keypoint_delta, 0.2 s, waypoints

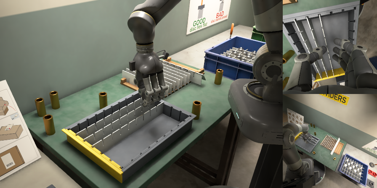R 35 515 856, 9 99 -8, 56 -12 -82, 20, tips 0 -23 176, 30 20 178, 0 20 178, -30 20 178. Base. Camera 1501, 1 51 86, 100 -2 0

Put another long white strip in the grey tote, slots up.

R517500555501500503494499488t500498500i500502500m500503500r500502500 B500500500
